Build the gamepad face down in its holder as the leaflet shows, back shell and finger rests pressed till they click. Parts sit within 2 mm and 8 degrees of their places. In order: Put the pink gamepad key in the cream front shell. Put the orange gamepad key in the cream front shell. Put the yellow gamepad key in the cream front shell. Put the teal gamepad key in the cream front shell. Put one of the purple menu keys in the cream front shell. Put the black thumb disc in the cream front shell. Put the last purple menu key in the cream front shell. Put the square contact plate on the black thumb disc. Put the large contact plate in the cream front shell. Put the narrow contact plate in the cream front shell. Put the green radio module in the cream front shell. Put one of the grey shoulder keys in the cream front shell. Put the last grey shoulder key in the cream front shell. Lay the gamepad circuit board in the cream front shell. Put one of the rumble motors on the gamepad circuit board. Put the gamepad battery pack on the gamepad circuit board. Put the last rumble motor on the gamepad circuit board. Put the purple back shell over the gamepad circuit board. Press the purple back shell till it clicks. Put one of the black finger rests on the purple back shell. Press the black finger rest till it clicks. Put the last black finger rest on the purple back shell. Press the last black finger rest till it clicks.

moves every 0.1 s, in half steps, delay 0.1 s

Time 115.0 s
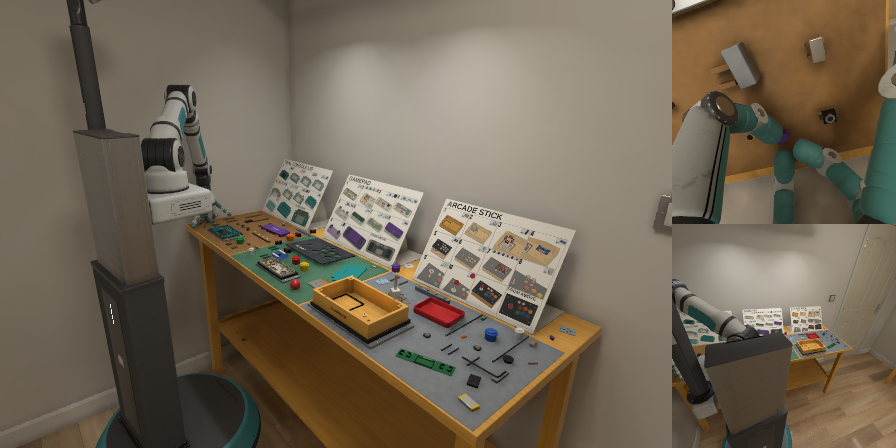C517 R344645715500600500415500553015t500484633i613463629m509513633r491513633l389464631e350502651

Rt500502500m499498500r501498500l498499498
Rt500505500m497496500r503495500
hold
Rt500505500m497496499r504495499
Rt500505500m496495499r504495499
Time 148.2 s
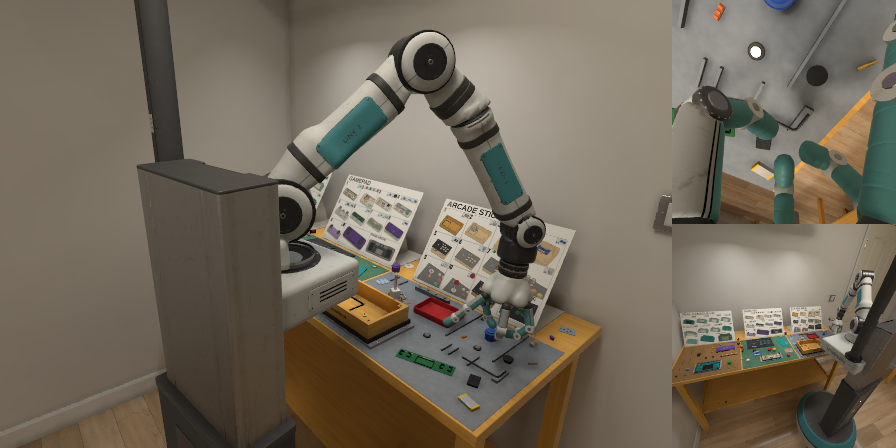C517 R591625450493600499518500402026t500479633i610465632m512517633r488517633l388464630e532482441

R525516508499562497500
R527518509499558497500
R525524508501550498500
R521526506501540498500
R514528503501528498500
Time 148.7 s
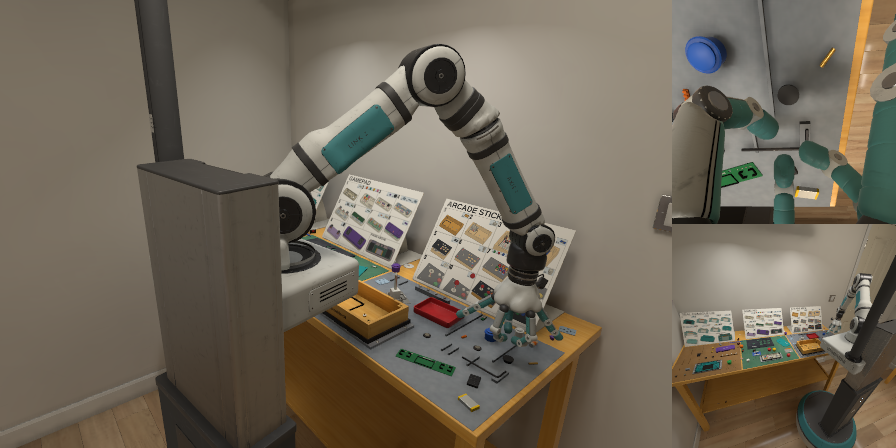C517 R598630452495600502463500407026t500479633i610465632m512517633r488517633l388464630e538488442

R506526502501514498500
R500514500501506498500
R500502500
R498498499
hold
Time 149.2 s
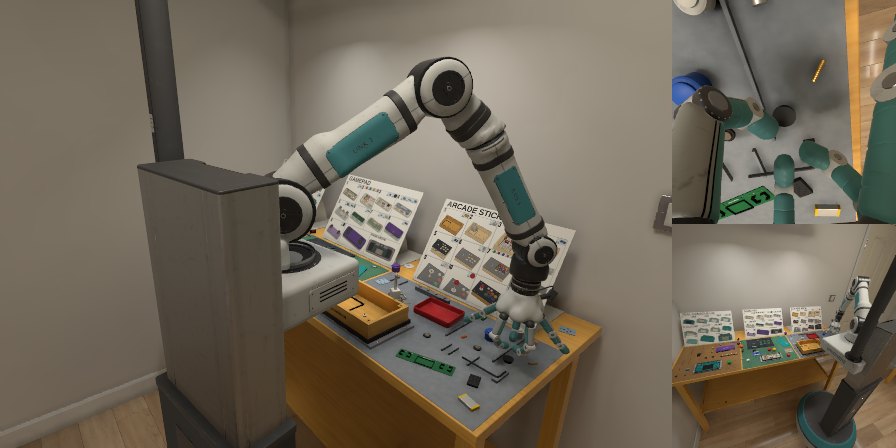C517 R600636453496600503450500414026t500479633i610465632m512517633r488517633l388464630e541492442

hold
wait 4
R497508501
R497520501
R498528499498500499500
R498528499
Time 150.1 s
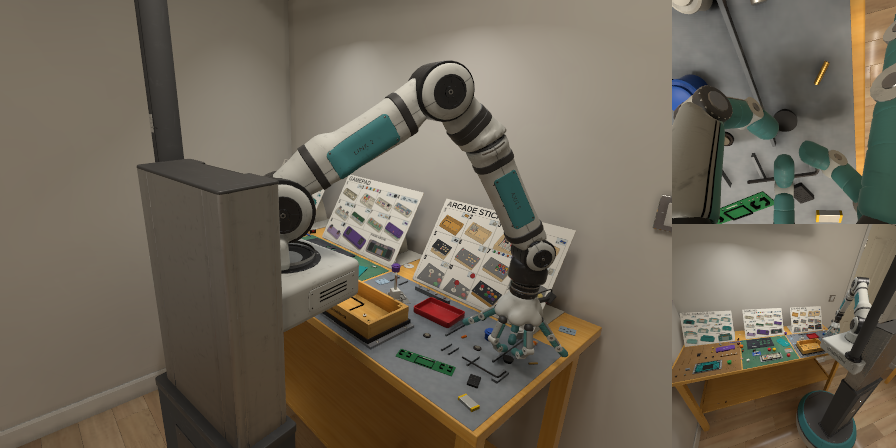C517 R600639453496600502450500413026t500479633i610465632m512517633r488517633l388464630e542494442

R498524499
R496520499
R498514499
R498510499
hold
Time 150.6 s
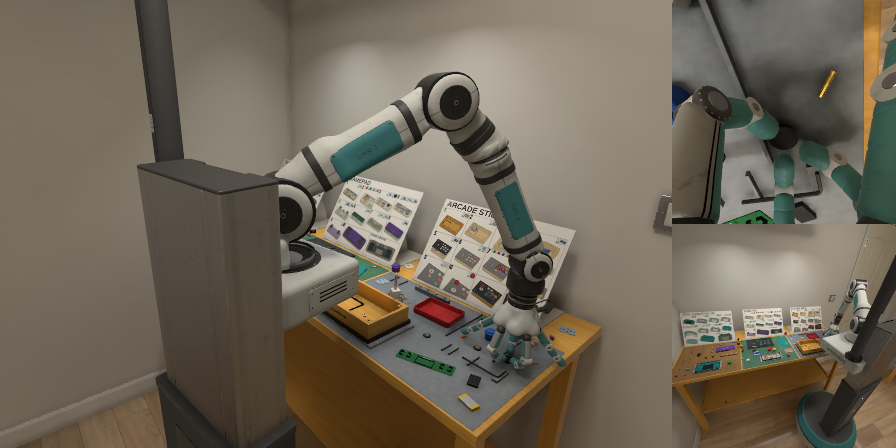C517 R600645453496600502450500413026t500479633i610465632m512517633r488517633l388464630e545498443

R498500499
Rt500502500i503499497m499498500r501498500l499499499
Rt500505500m497495500r503496500
Rt500505500r503496500
Rt500505500m497495500r503496500
Rt500501499m499499499r501499499
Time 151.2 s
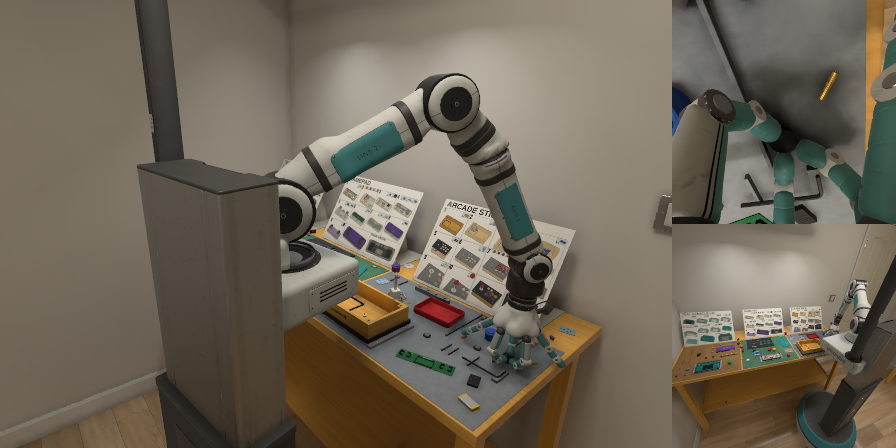C517 R600645453496600502450500413019t500482633i610465632m510514634r489515633l388463629e545499443

Rt500502497i501499499m498498497r502498497l502501502
Ri499500501l504501503
R498496499i498500501l504502504
R498490499i498501502m499499499r501498498l504501503
R498486499t500503499r501498499l505502504
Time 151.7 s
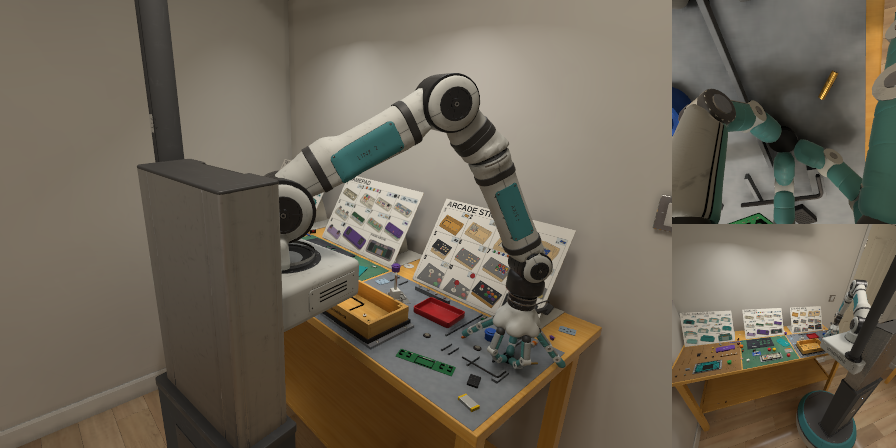C517 R600645453496600502450500413019t500482633i609465633m510514633r490514633l391464632e545498443

R497482501i497501503l503501503
R497478501i498500501l504502503
R498476499
R498476499t500503498m500498499l502501501
R498480499i497501502l502500501
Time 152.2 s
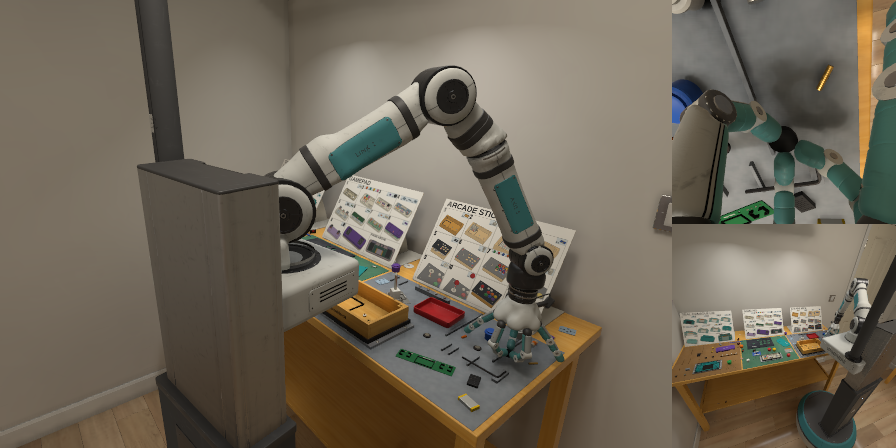C517 R600640453497600502450500413019t500482633i605465635m510514633r490515633l397467637e543495443

R498488499
hold
hold
R491484505500494500500
R480470513500486500500
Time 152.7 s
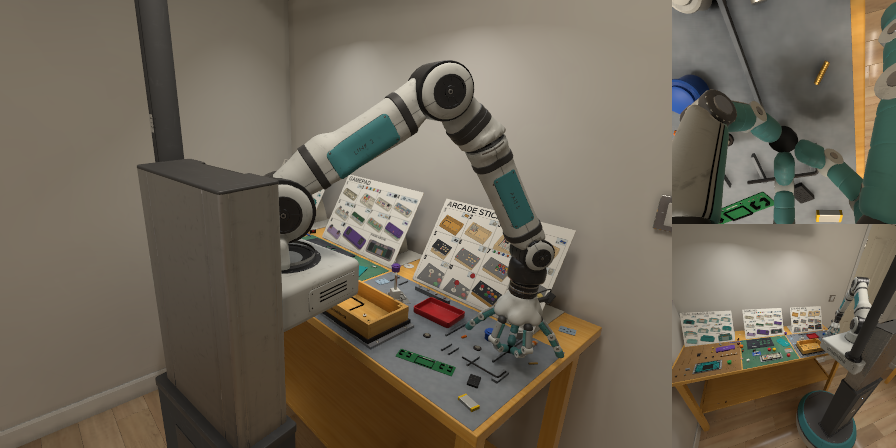C517 R600638453496600502450500413019t500482633i603466637m510514633r490515633l398467638e542494443

R461464528500472500500
R445464541503456499500
R438470548503442499500
R435478549503434499500
R438484546503432499500
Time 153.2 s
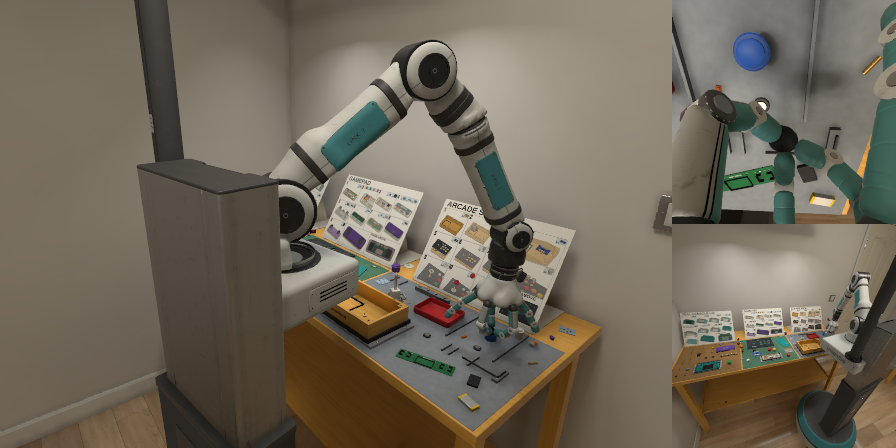C517 R589630461497600502481501402019t500482633i603466637m510514633r490515633l398467638e533484447

R444486542503432499500
R448488539503432499500
R449490536503432499500
R452490535503432499500i499501501m500499500r500497499
R452490535503432499500
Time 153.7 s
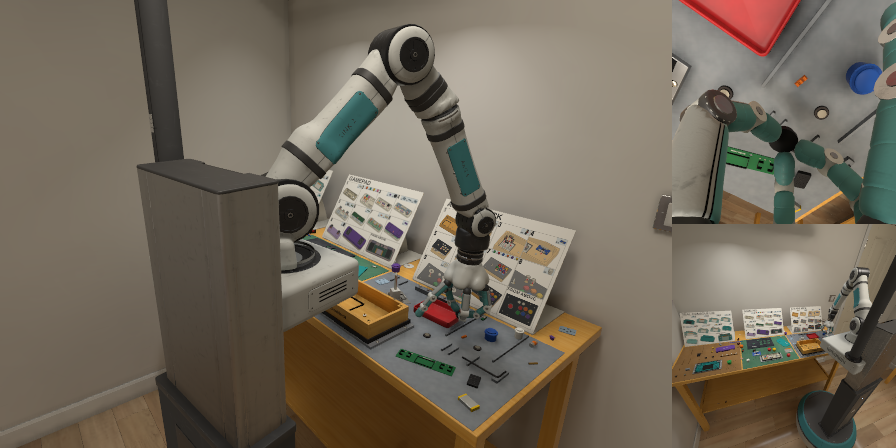C517 R574627473497600501544502410019t500482633i603466637m510514633r490515633l398467638e525478453

R454492535501432498500
R454494533500432500500
R455494532502432501500
R455494532503432499500
R457494532503432499500
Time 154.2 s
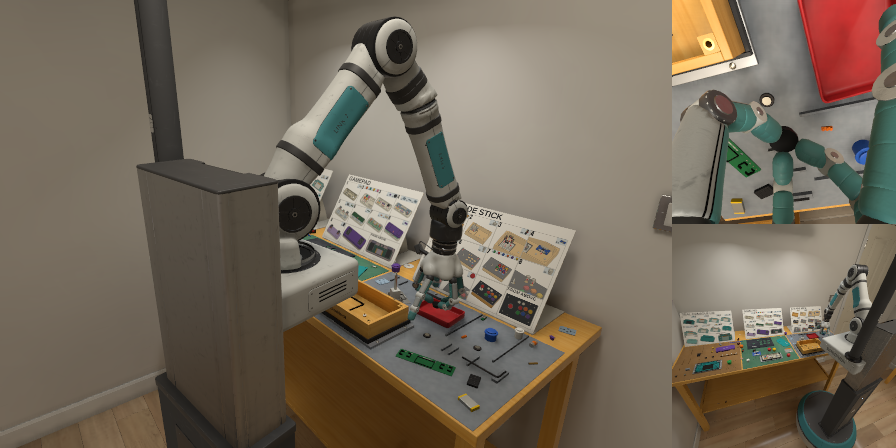C517 R562625483498600501590502456019t500483633i602467638m511514633r489514633l398467638e518474458

R457496532502432501500
R458496530502432501500
R456496530501432498500m498499499r502498498
R455496532501432498500
R454496533502432501500
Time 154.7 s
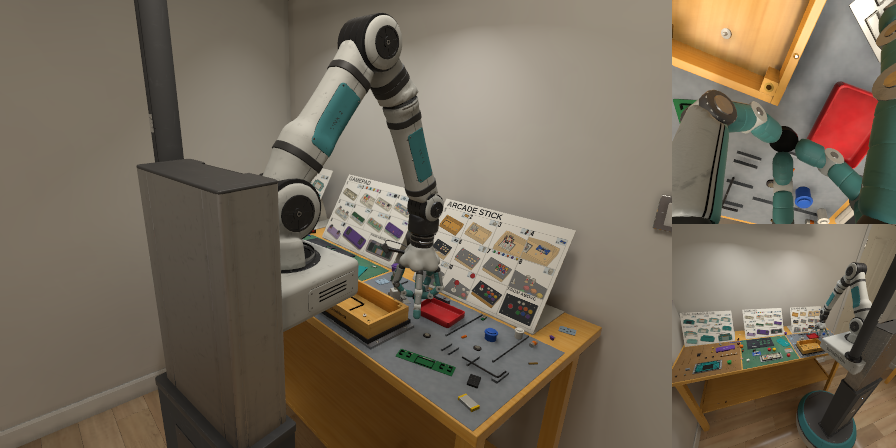C517 R550624492499600500598501520019t500483633i602467638m511514633r489514633l398467638e511472462

R456496534502432501500
R454496533503432499500
R452496533501432498500
R452496535500432500500
R450498538500432500500
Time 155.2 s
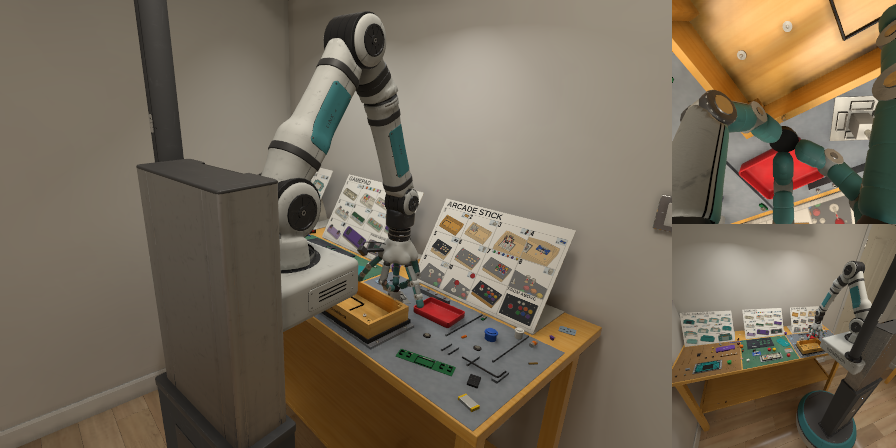C517 R537623502499600500566500575019t500483633i602467638m510514633r489514633l398467638e504471467

R448498539502432501500
R443498540502432501500
R440498543500432500500
R432500551500432500500
R426500557502436501500r503499498
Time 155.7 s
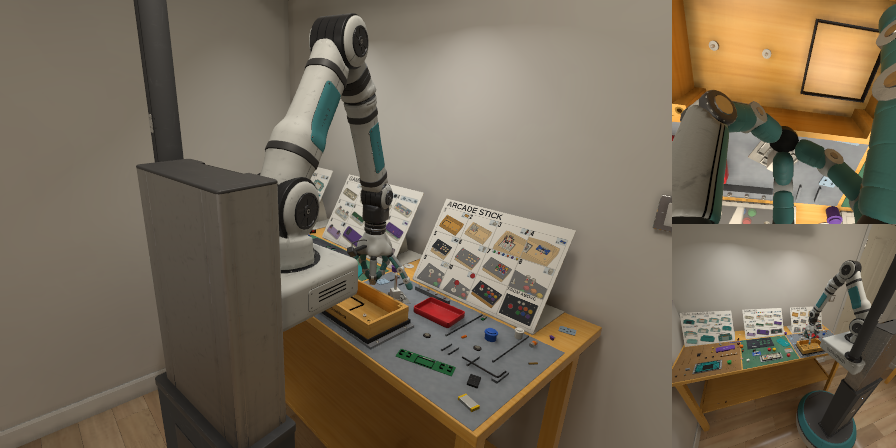C517 R522623514500600500506500600019t500483633i602467638m510514633r489514633l398467638e496471473

R420500561502458501500
R415500563500482500500
R411502566500494500500
R413504567
R414506565
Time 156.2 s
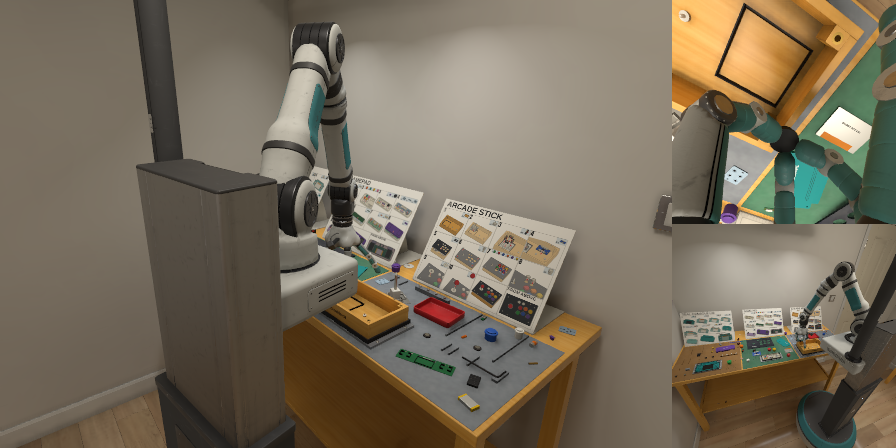C517 R500624531501600499473501596019t500483633i602467638m510514634r490515633l398467638e485473482

R414508565
R414508565
R414510565
R414512565
R414516565
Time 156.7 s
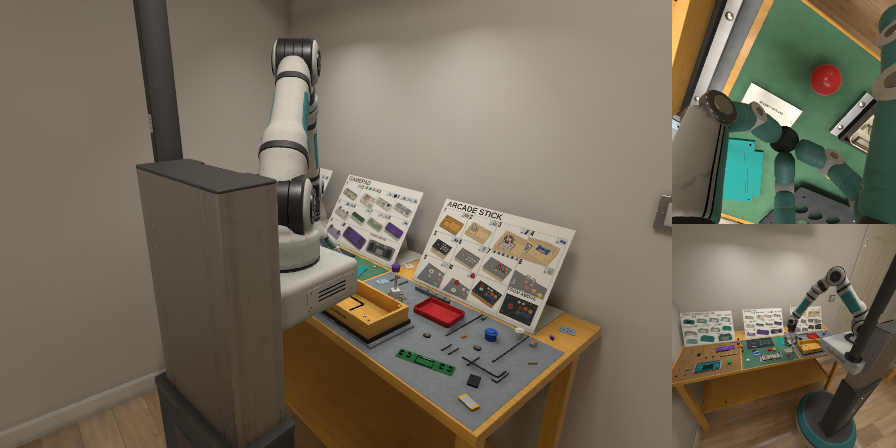C517 R476627550501600499473501596019t500483633i602467638m510514634r490515633l398467638e473480492

R418520560
R427526555
R442530543
R458534530
R477532515
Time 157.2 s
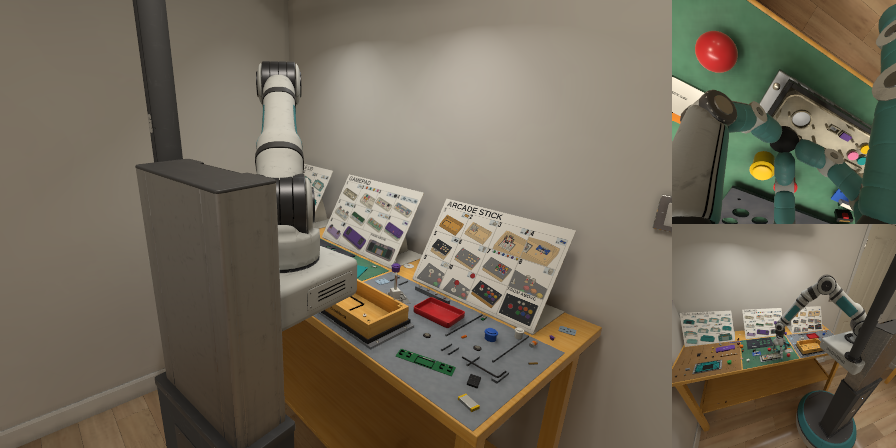C517 R455633566501600499473501596019t500483633i602467638m510514634r490515633l398467638e462491502

R494528504r501498499
R501516498
hold
hold
hold
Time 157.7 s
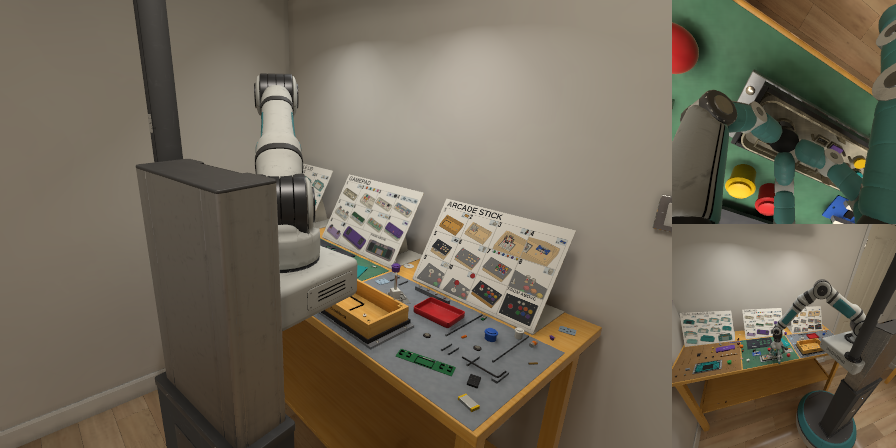C517 R452640569500600499473501596019t500483633i602467638m510515634r490515633l398467638e461497506

hold
R501496496
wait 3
R501504498
R501508498m499497498r501498499
R501506496
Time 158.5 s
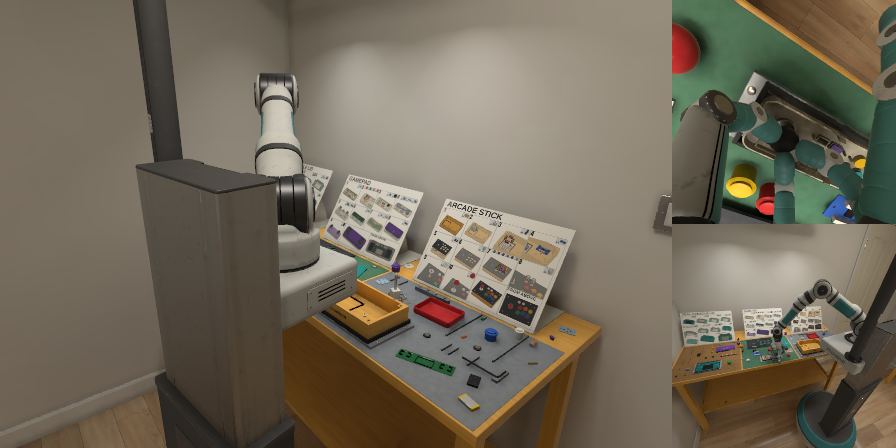C517 R452640568500600500473500596019t500483633i602467638m510515634r490515633l398467638e461497506

R500502496
hold
R501500498
R501500498
hold
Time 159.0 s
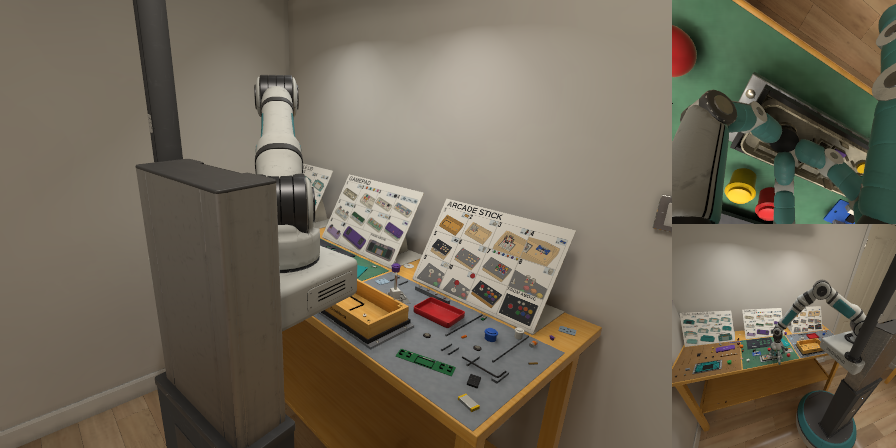C517 R453641568500600500473500596019t500483633i602467638m510514633r490515633l398467638e461498506

hold
R499500497
hold
hold
hold
Rt500501499m499499499r500499499
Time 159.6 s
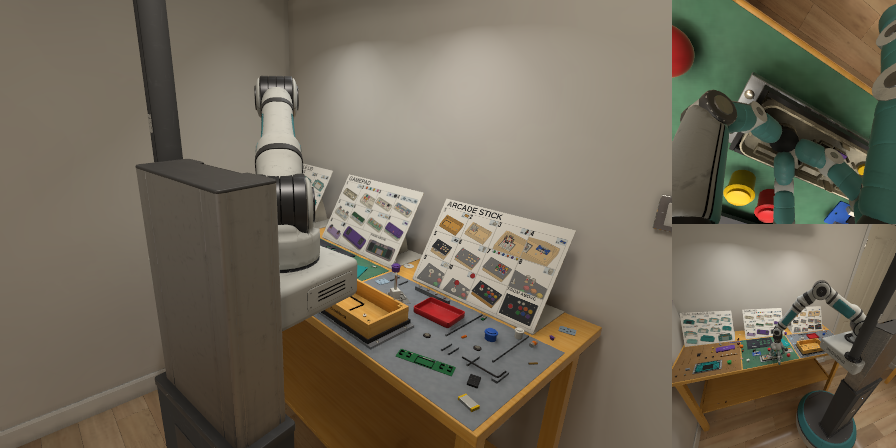C517 R452642569500600500473500596019t500483633i602467638m511514633r490515633l398467638e461498507

Rt500501500m499500500r501500500
Rt500499500m500501500r500501500
Rm501501500r499501500
Rt500498500r499501500
Rt500497500i505498496m502502500r498502500l495499496
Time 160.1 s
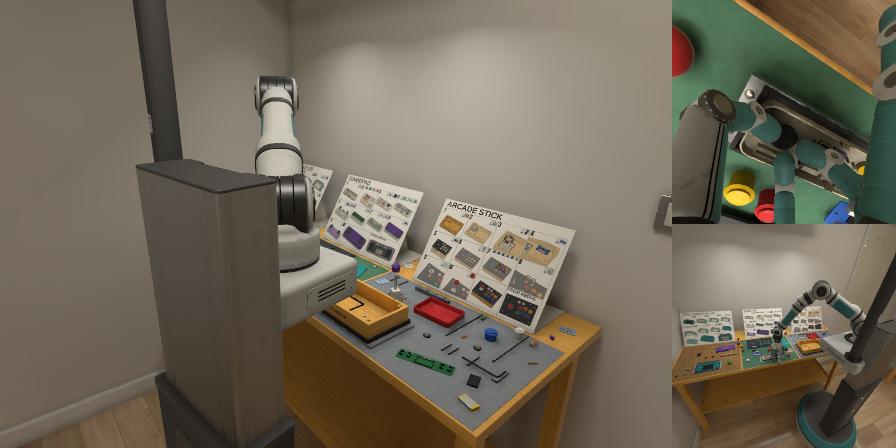C517 R452642569500600500473500596020t500482633i602467638m511515633r489515633l398467638e461498507

Ri508497494l492498494
hold
R501496496
R501492496i501500499
R501488498i501500499l498499498
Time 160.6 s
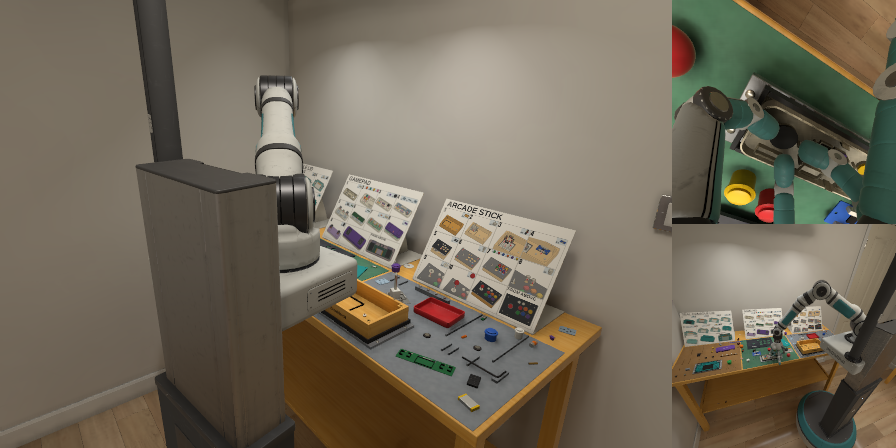C517 R453641568500600500473500596025t500479633i610464632m512517633r488517633l391465632e461498507

R499482497i503499498m500500499l498499498
R499478497l497499498
R501474498
R501474498i502499498
R501476496
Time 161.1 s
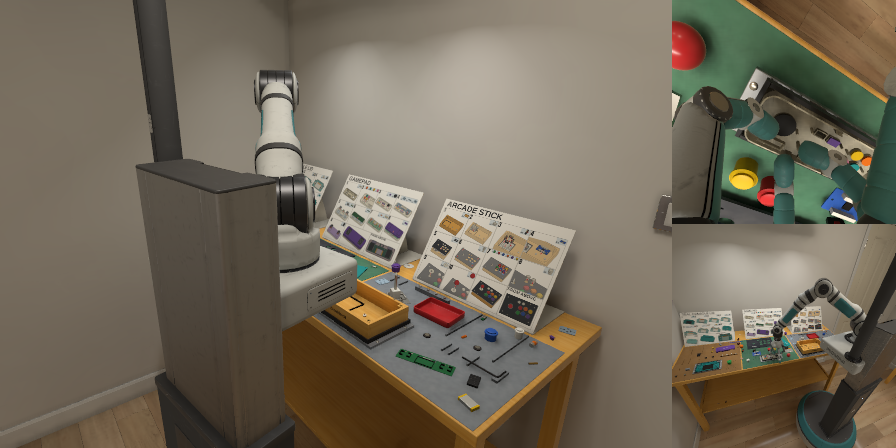C517 R453636569500600500473500596025t500479633i611464630m512517633r488517633l388463629e461495505

R500482496i501500499
R499490497
hold
hold
hold
R507484492t500503499m498498500r502497499
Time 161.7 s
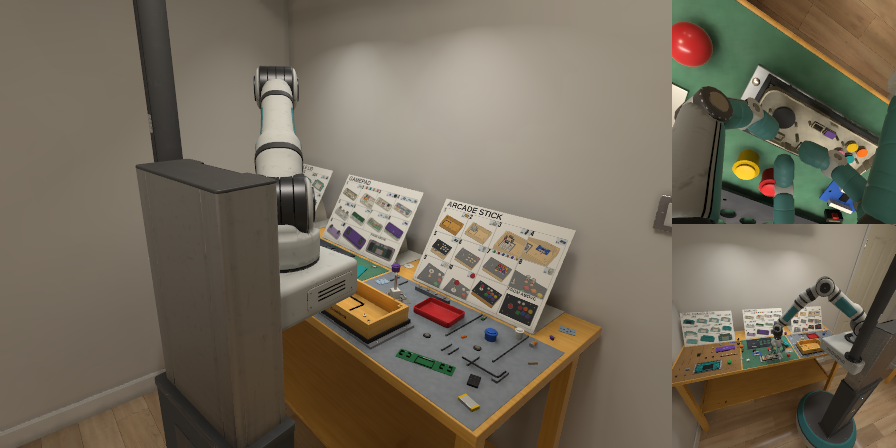C517 R452634568500600500473500596025t500479633i613464629m512517633r488517633l388463630e461493503

R519468486t500505497i498500502m497497498r503496497l501500501
R538460474501498503500t500501500i501500500m499499500r501499500l500500499
R559460459t500502499i500500501m499498499r501498499
R576464449499496504500t500506496i496501504m496494496r504495496l502501502
R585472439499494504500t500501500i499500500m500499500r501499500l498499498
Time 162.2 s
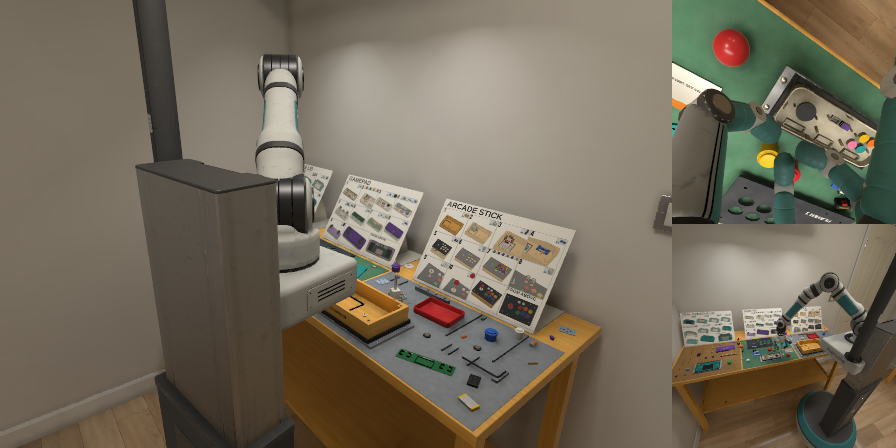C517 R460626563499600500472500596019t500482632i613463629m510515632r490515632l389464631e466485498

R588478436499494504500t500504498i498500501m498496498r503496498l499500499
R590480437499494504500t500496503i502499498m502503503r498502503l496499496
R590484437499494504500r498502502
R591488435497494503500l496499496
R589490432496494505500t500499501
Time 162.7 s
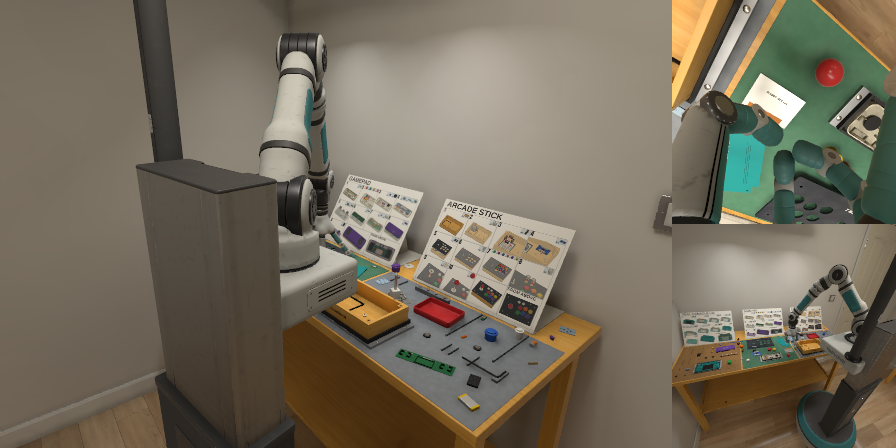C517 R482621549495600499467499595014t500485631i612463630m509512631r491512631l391465633e479476487

R589492432498492506500
R589492434498492506500
R589494434499492504500
R589496432498492506500
R589496432498492506500
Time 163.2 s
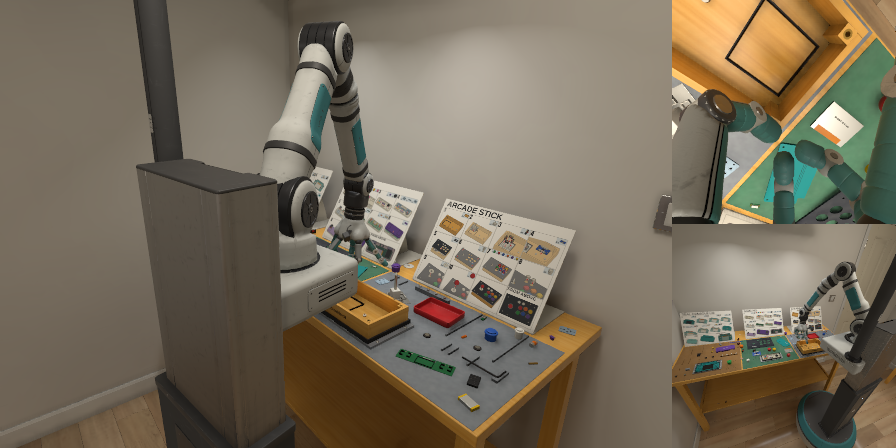C517 R506619531489599497461499592018t500483632i613463629m510514633r490514632l390465632e492473479

R589498434498492506500
R589498434498492506500
R589500432498492506500
R591500433500492506500
R589502434500492506500
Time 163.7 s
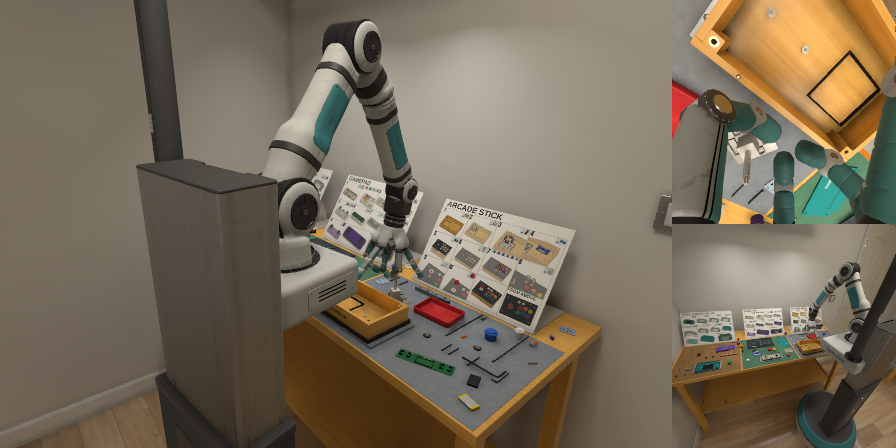C517 R533619511483598494454497588018t500483632i612463629m510514633r490514632l390465632e505473471

R589502434499492504500
R589504434499492504500
R591504435498492506500
R591506435498494506500
R590508437499494504500
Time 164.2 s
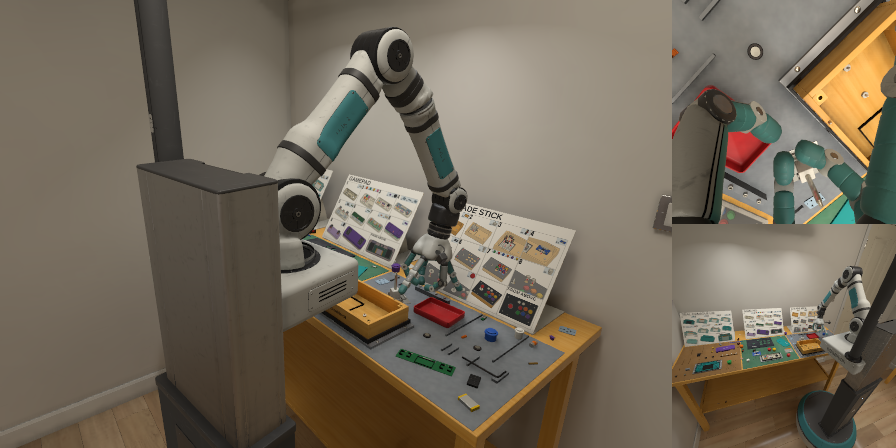C517 R558620494477597492447494585018t500483632i612463629m510514633r490514632l390465632e520479464

R592508438500494504500
R591510439500494504500
R592512442499494504500
R594514447499494502500
R593516455499496502500
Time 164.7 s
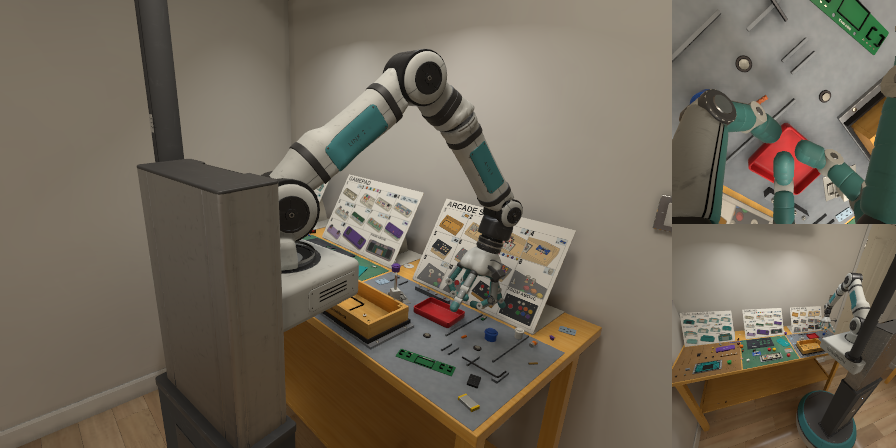C517 R583623477472596491443491582018t500483632i612463629m510514633r490514632l390465632e535489457

R588518464499496502500
R576520481
R563518493
R543514504
R527510509500500500500
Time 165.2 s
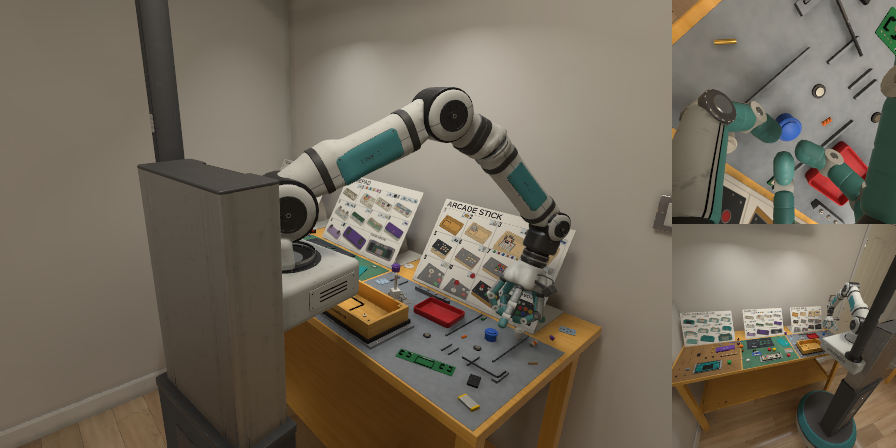C517 R606628469471595490441490580018t500483632i612463629m510514633r490514632l390465632e547506454

R512506507
hold
hold
hold
hold
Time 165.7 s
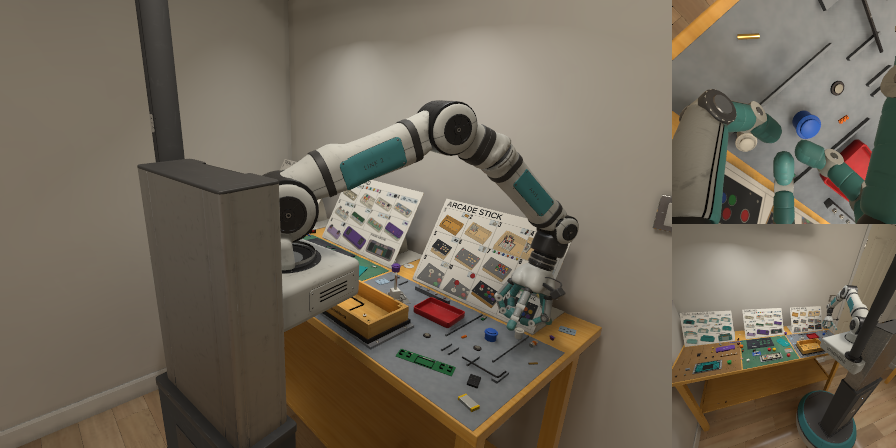C517 R610630471470595490441490580018t500483632i612463629m510514633r490514632l390465632e549510454

hold
R497498501
hold
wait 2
R500508500
R502520501
